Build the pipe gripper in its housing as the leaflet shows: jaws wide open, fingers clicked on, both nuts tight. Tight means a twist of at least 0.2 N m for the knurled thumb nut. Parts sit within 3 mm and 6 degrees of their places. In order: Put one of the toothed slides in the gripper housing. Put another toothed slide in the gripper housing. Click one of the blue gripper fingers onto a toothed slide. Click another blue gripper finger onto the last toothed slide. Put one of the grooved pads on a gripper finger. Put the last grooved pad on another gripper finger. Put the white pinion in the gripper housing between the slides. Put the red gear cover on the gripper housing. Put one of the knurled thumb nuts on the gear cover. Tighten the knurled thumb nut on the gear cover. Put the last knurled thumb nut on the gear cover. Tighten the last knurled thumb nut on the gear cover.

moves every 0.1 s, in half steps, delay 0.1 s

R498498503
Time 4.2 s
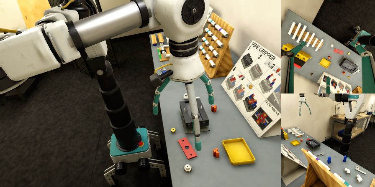C537 R514596341500600500495500600175t500404700i583548700m417548700e423527330

R498506503500502500500t500506500i495497500m505497500
R498518503500504500500t500512500i490494500m510494500
R498544503500510500500t500512500i490494500m510494500
R499574502500514500500t500511500i491495500m509495500
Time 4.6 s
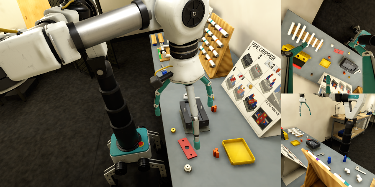C537 R514599341500600500497500600157t500415700i574542700m426542700e423527330

R497602501500520500500t500511500i490495500m510495500
R498622503498524499500t500511500i490495500m510495500
R498626503499526497500t500511500i491495500m509495500
R498622503499524497500t500511500i491494500m509494500
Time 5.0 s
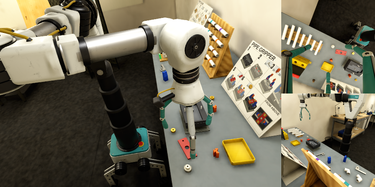C537 R514619341499600500510500600131t500429700i562536700m438536700e425527329

R496600502499520497500t500511500i491494500m509494500
R496572502500514500500t500511500i490494500m510494500
R496542502500510500500t500511500i490494500m510495500
Rt500511500i490494500m510494500
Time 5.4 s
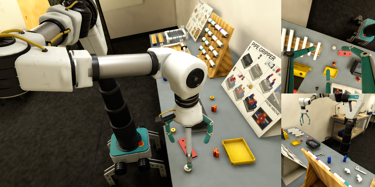C537 R514634341499600500520500598099t500445700i548528700m451528700e428529329

Rt500511500i490494500m510494500
Rt500512500i490494500m510494500
Rt500512500i490494500m510494500
Rt500512500i489494500m510494500
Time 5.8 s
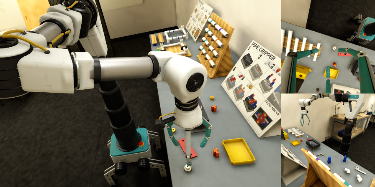C537 R514634341500600500521500598073t500459700i538521700m462522700e428529329

Rt500512500i489494500m511494500
Rt500513500i489494500m511494500
R498496503t500513500i489494500m511494500
R497494505t500506500i489494500m511494500
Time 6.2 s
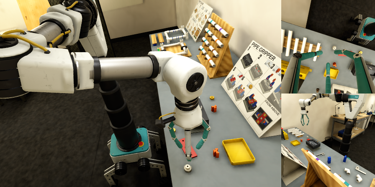C537 R514634341500600500521500598037t500477700i522513700m477513700e428529329

Rt500505500i495497500m505497500
Rt500501500
Rt500509498i493496497m507496497
Rt500501500i498499500m502499500
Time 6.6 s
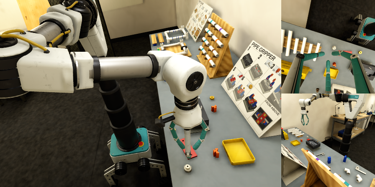C537 R514634342500600500521500598028t500481699i517510699m482510699e428529329

hold
Rt500497501 B500501500
B500510500
B500525500
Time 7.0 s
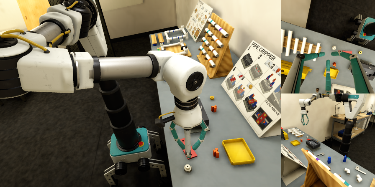C537 R514634342500600500521500598026t500481700i516510700m483510700e428529330

B500540500
B500548500
B500547500
B500538500
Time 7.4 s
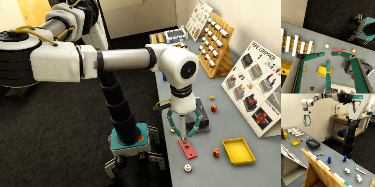C537 R513633362500600500521500598026t500481700i516510700m483510700e427529349

B500521500
hold
R500512477503500499500
hold
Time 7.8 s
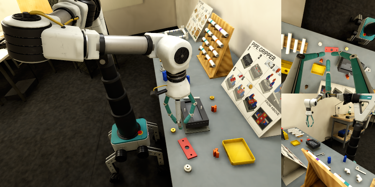C537 R512634367500600500520500598026t500481700i516510700m483510700e427529354

hold
hold
hold
hold
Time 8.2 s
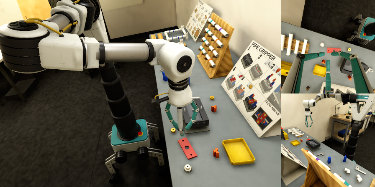C537 R512634366500600500520500598026t500481700i516510700m483510700e427529354

hold
hold
hold
R499492506 B500500500
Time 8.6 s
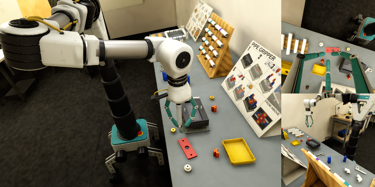C537 R512634367500600500520500598026t500481700i516510700m483510700e427529354

R501488514
R505492531
R508504549
R514520574
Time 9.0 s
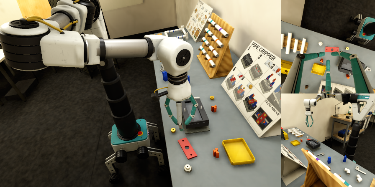C537 R513633371500600500520500598026t500481700i516510700m483510700e428529354

R519532597
R523538614
R524542624
R525542627
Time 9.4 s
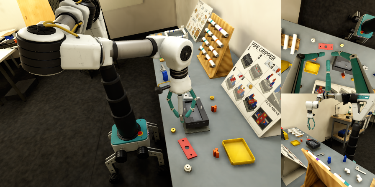C537 R517639388500600500520500598026t500481700i516510700m483510700e437535354

R525544627
R525544627
R525542627
R525542627
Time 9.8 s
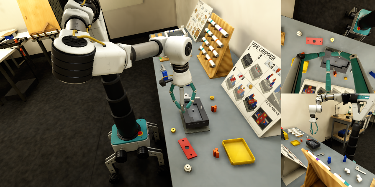C537 R522647409500600500520500598026t500481700i516510700m483510700e452546357

R525542627e588564536
R525542627e588566543
R526542625e587564550
R526544625e584566555
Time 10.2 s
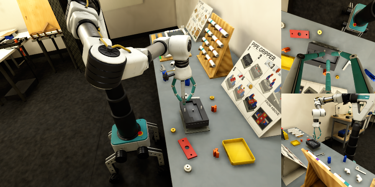C537 R526655430500600500520500598026t500481700i516510700m483510700e468558364

R525544627
R526542625
R523542626
R523540621
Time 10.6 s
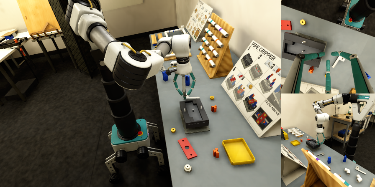C537 R531662451500600500520500598026t500481700i516510700m483510700e482570377

R521540613
R519538593
R513540571
R507536544
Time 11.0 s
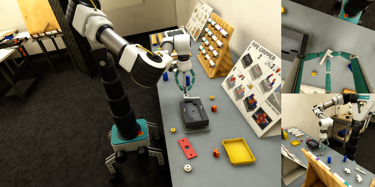C537 R535670469499600500520500598026t500481700i516510700m483510700e491579389

R502532524
R499522509
R498512503
hold
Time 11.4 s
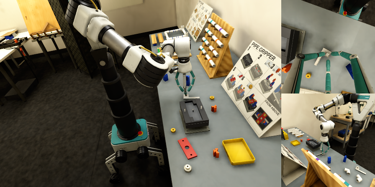C537 R535674470500600500520500598026t500481700i516510700m483510700e492582392

hold
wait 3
R498502499500498500500
R499506497
R498514496
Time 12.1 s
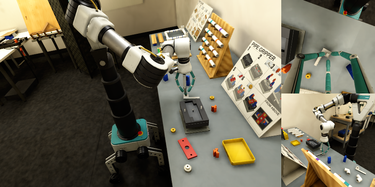C537 R535675470500600500520500598026t500481700i516510700m483510700e492582392

R499518497500498500500
R498518499
R499514502
R497508501
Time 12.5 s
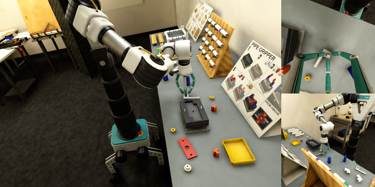C537 R535678469500600500519500598026t500481700i516510700m483510700e491583392

hold
R497500501
Rt500503500i497498500m503498500
Rt500506500i495497500m505497500
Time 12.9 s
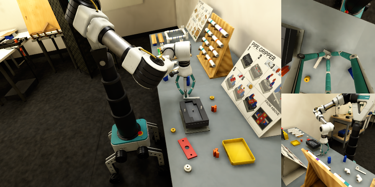C537 R535679469500600500519500598023t500482700i515509700m485509700e491583392

hold
Rt500506500i495497500m505497500
Rt500506500i495497500m505497500
Rt500506500i495497500m501499500
